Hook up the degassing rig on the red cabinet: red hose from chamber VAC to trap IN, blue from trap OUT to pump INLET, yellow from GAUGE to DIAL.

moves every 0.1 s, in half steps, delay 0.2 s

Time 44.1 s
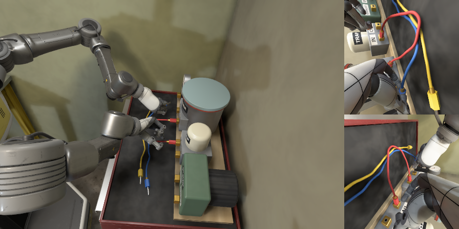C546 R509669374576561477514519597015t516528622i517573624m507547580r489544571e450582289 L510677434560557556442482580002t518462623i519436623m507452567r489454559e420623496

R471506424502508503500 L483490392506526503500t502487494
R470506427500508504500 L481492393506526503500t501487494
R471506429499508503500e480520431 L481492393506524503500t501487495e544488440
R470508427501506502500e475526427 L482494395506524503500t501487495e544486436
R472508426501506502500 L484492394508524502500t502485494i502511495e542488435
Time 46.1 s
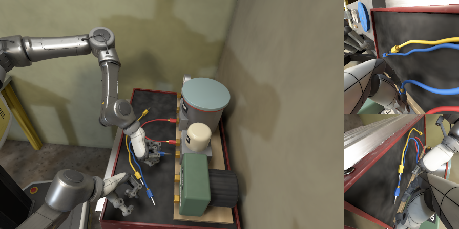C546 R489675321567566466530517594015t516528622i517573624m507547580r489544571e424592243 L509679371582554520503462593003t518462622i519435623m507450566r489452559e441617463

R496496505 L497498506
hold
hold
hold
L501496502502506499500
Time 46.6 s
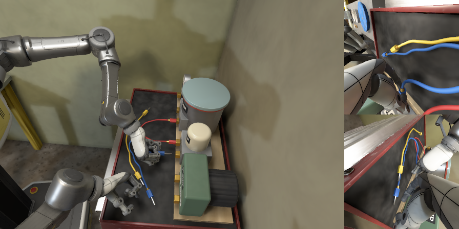C546 R489675321567566466530517594015t516528622i517573624m507547580r489544571e424591243 L508679372582554520503462593002t518462622i519435623m507452567r489453560e441617463

L505496502501510497500
L513496502
L520498503
L523498501
L521498500
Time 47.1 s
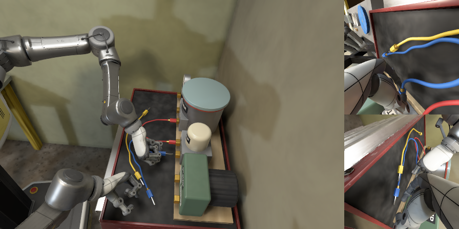C546 R489675321567566466530517594015t516528622i517573624m507547580r489544571e424591243 L511679372583553516506462592002t518462622i519435623m507452567r489453560e441616463

L513498499
L508498502
L508500502t503484493i502513494m500500501
R499498503 L511502503t503481492i502515493
L513502502t503479490i502518491
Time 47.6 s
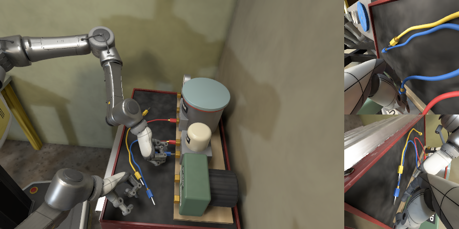C546 R489675321567566466530517594015t516528622i517573624m507547580r489544571e424591243 L515679371583553516506462592002t518462622i520435623m507452567r489453560e442616462

L512500500t504476489i503520490
L514500501t504474487i504522488
L517500502t504472486i505523487
L521502500t504472486
L518502499t505472486
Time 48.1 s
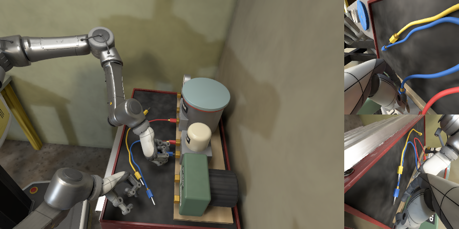C546 R489675321567566466530517594015t516528622i517573624m507547580r489544571e424591243 L518679371583553516506462592002t518462622i520436622m507452568r489453560e442616460

L514500501t504472486
L517500502t503473487i505523486
Lt503473487
L516500500t503472488i505523487
Lt503472488
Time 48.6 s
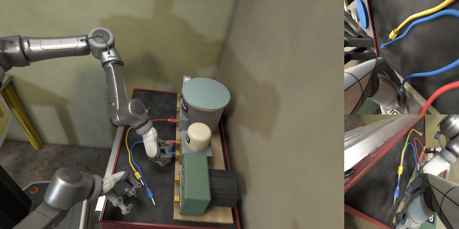C546 R489675321568566466530517594015t516528622i517573624m507547580r489544571e424591244 L520679371583554516506462592003t518463621i519436622m507452568r489453560e443616459

Lt503472488
L514500501t503472488
L504500502t503472487
L492500502t503472487
L490500503t503472487
Lt503472487
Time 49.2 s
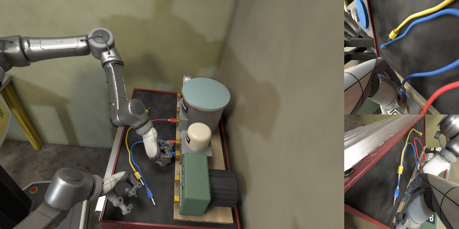C546 R490675321567566466530517594015t516528622i517573624m507547580r489544571e424591243 L519679371583553517506462592003t517463622i519437622m507452568r489453560e442616460

Lt503472487
Lt503472486
Lt502478490i503518490
L497498499t500493497i501507497
R498498504500502500500 L500498500t500501500i498500500
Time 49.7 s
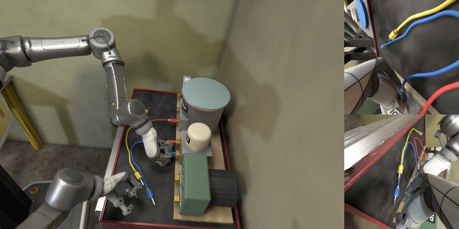C546 R489675321567566466530517594015t516528622i517573624m507547580r489544571e424591243 L519679371583553517506462592002t518462622i523436622m507452568r489453560e442616460

R501500506500506500500 L498498501t500501500
R503502510501512497500 L497496502t500501500i499499500
R508506518500520496500 L491488500t500501500
R511510528501528493500 L484478500t500503500i500497499
R516512537501534493500 L467462507500498500500t499507500i499493500m500501504r500501503
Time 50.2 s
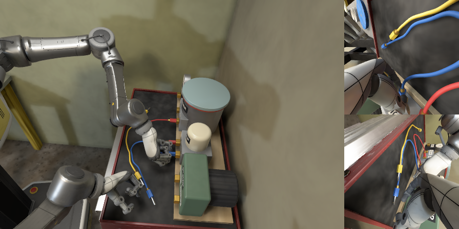C546 R490676323565565461539516591015t516528622i517573624m507547580r489544571e429592247 L519678371583553516506462592006t517465622i519434623m507452568r489453560e442616460

R521516541501536493500e573516585 L452454520499496498500i499493501m500501506r500501505e490464526
R520516544500536491500e571518593 L440458545495488498500m500500506r500501506e480476550
R520514544501536490500e564522593 L435470569491480500500m500500507r500501506
R518514540501534490500 L439484583488472500500m500500506r500501505
R516510532501532493500 L446494583487470498500r500502504
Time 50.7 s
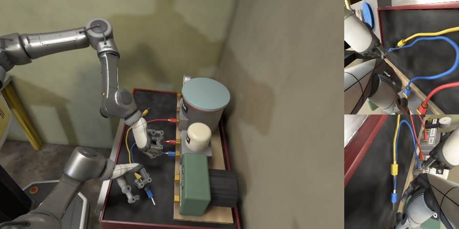C546 R496681332552562441569511572015t516528622i517573624m507547580r489544571e446597268 L505669381581554522496466594016t516472622i518427623m507453577r489455568e437610471

R510508522500526496500 L461498566490474499500
R505504513500516496500 L477498541495482498500m500500501
L488498516
hold
L497500499
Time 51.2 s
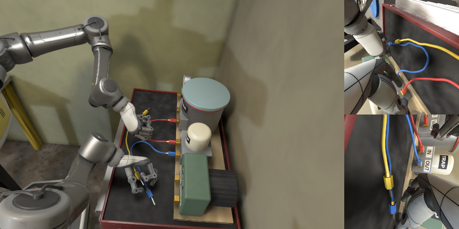C546 R498682336544560433580508560015t516528622i517573624m507547580r489544571e453601280 L498668394578555532481473594016t516472622i518427623m507453580r489457571e431614483

hold
hold
hold
hold
R499498498
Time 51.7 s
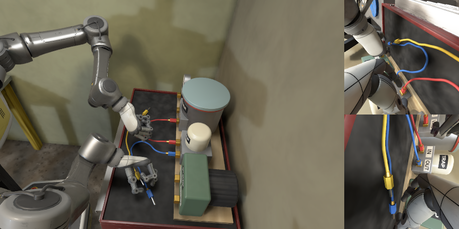C546 R498682336544560433579508560015t516528622i517573624m507547580r489544571e453601280 L498669394578554532481472594016t516472622i518427623m507453580r489457571e431614483

hold
L497498499498500501500
hold
hold
R503516494t500503500i500496500
R509534488500498500500t501505500i501495500
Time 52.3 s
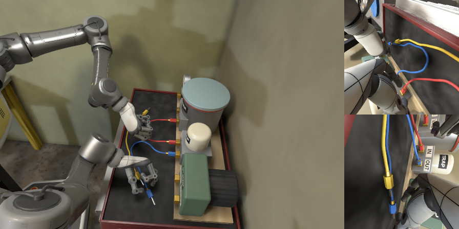C546 R498682336544560433579508560015t516528622i517573624m507547580r489544571e453601280 L498669394577555532481473594016t516472622i518427623m507453580r489457571e431614483

R507536489i501495500e503524498
R502524495t501505500i501495500e504516502
R498510501t501505500i501495500e504506507
R496506500t501505500i501495500e502506503
Rt500501500i500499500
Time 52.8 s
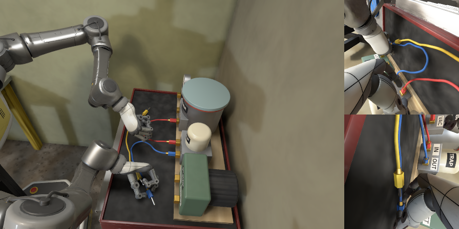C546 R500688334545560434579508561006t517535622i518567624m507547580r489544571e453605279 L498668394577555532481473594016t516472622i518427623m507453580r489457571e431614483

Rt501510497i502489495m500500499r500500498
Rt502520491i504479488m500500496r500500497
Rt503527487i506473483r500500497
Rt503527487i504476486m500500497r500500497
Rt503527487i502476486m500500497r500500497
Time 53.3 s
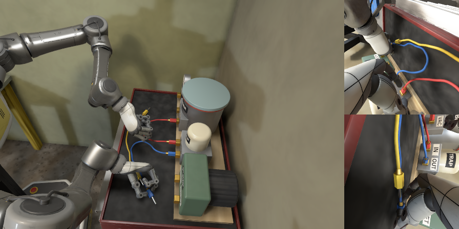C546 R501688334546559434579507561002t517537622i522564622m507547577r489544569e453605279 L498669394577555532481473594016t516472622i518427623m507453580r489457571e431614483

R496504498500500500500t503527487m500500497r500500497
Rt503527487m500500497r500501497
Rt503527487m500500497r500501497
Rt503527487m500500497r500501497
R496500498t502527487m500500497r500501497 L498500501500498500500
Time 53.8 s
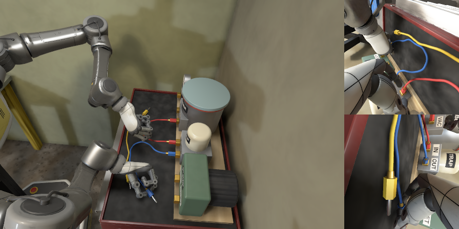C546 R500689335546560434579507561002t517537622i519563622m507547572r489544564e453605279 L498669394577555532481473594016t516472622i518427623m507453580r489457571e431614483

R496490498t502527487m500501497 L498502505500496500500
R498474497498498501500t502527487r500501498 L496504514497492499500
R499454498498494501500t502526488i505477487m500501498r500501499 L490506524495488498500
R495448496498486501500t501521491i504482491r500501499 L486508536495484498500
R493456492497478502500t500515494i503487494m500501498r500501499e477464467 L484512546495482498500
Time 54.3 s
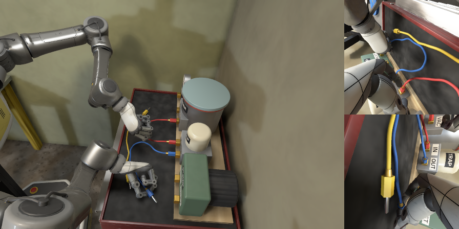C546 R500684334546560434578508562002t517537622i519563622m507548568r489546560e452602277 L497670397576556535476475594016t516472622i518427623m507453580r489457571e430616485

R495472487494470501500t499514494i502488494e474472457 L485516550492482498500
R497486486497466502500t500517493i503485493m499500500e470484450 L486518556492482498500
R496496481497466502500t500520492i503483491m500499501 L484520557493482499500
R496498481495466503500t500523490i504480489r500500501 L484518557495480498500
R496498481495466503500t500525488i504478487 L484518557495480498500e471516530
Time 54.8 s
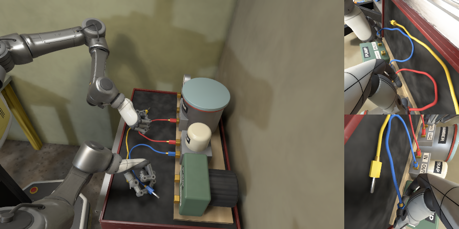C546 R500678332561558447559512580002t517537622i519563622m507549567r489547559e444596265 L494674411570558543461481590016t516472622i518427623m507453580r489457571e423622493

R499498482495466503500t501528486i505476485 L484518557493482499500e472512527
R505500481495466503500t501528487 L484518557492482498500
R513502483497466502500t501528487 L485516554492482498500
R518506487497466502500t500527487 L486518549495482498500
R520506491497468502500t500527486 L490514543495482498500
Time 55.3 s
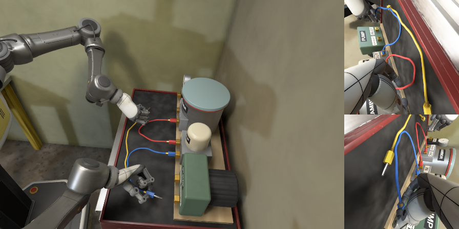C546 R502678328574557465531517593002t517537622i519563622m507548567r489547560e435595252 L490679426563560550446488583016t516472622i518427623m507453580r489457571e414627502

R518504492497472502500t500527486 L491510533495484498500
R512502493498480504500t500527486 L492506523496488500500
R505500497499488503500t500527487 L495500512
Rt498523489i504479488
Rt497518492i503484491m500501499r500500499
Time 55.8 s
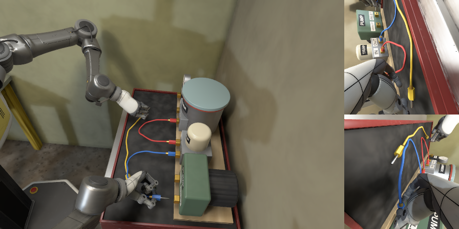C546 R506679327579558479510521597002t517537622i519563622m507548567r489547560e431596248 L488682434557562554436492577016t516472622i518427623m507453580r489457571e410629505

Rt496512495i502489495 L497500499
Rt496512495
R500498500t496513495m500500501
R504498500t496513495r500500501
R511500499499498503500t496513495
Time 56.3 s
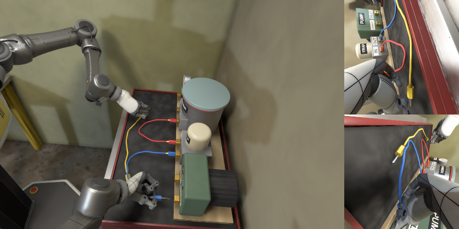C546 R506679327579558480509521597003t517537622i520563622m507549566r489547559e431596248 L488682434557562554436492576016t516472622i518427623m507453580r489457571e410629505

R518500499t496513495
R522498499t495513495
R522496499t495513495
R518496499t495513495
R512498500t495513495e510502510
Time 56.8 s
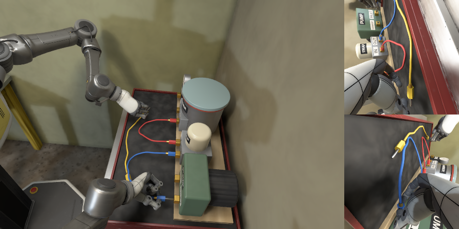C546 R511680326578560481508521597003t517537622i520563622m507549567r489547560e432596249 L488682434557562554436492576016t516472622i518427623m507453580r489457571e410629505

R509500500t495516494i502486493e508498509
R511500499t496518493i503484492
R511500499t496521491i503481490
R511500499t497524489
R512502500t497527488
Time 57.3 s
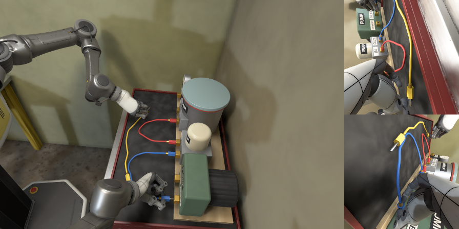C546 R514679326578559481508521597002t517536622i528561622m507549567r489547560e433596251 L488682434557562554436492576016t516472622i518427623m507453580r489457571e410630505

R515500498t498528487i501478486
R520498495t498528487i503477486
R523500496t498528487
R521500497t498528487
R519498496t498528487
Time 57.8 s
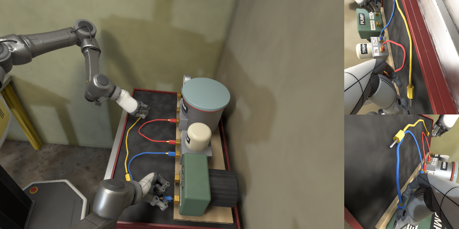C546 R517680326578560481508521597003t517536622i521562622m507549567r489547560e434596252 L487682434557562554436492576016t516472622i518427623m507453580r489457571e410630505

R519498496t498528487
Rt503528487
Rt503528487
Rt503528488
Rt503528488
